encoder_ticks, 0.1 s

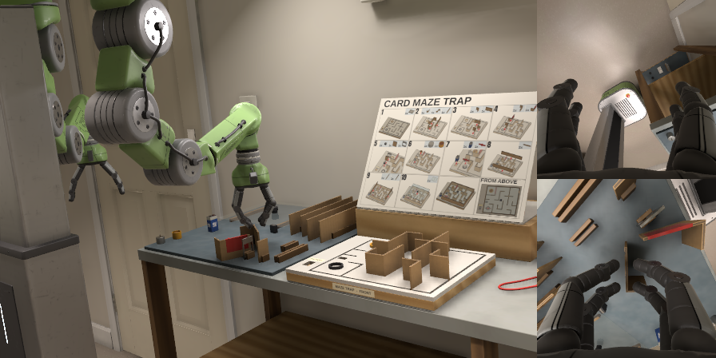R joints -15 -22 60 67 131 133 3, 440 -102 80, 0 0 -100, -79 61 0, 17, tips 18 -16 146, 18 17 147, -18 16 147, -18 -17 146. L joints 46 -27 75 61 125 142 -135, 341 467 137, 0 0 -100, 83 -55 0, 126, tips 18 74 147, 18 -74 147, -18 -74 147, -18 74 147. Torso joints 787. Base. Camera -624 -1189 462, 71 68 -18, 68 -73 -10
1878,1796,2731,2814,3533,3566,2084,17,18,-16,146,18,17,147,-18,16,147,-18,-17,146,2571,1745,2904,2745,3465,3662,512,126,18,74,147,18,-74,147,-18,-74,147,-18,74,147,787,0,0,2048

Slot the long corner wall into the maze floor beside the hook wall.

1880,1796,2728,2823,3524,3580,2073,12,18,-12,146,18,12,147,-18,11,147,-18,-13,146,2571,1740,2929,2735,3450,3682,497,126,18,74,147,18,-74,147,-18,-74,147,-18,74,147,778,0,0,2048
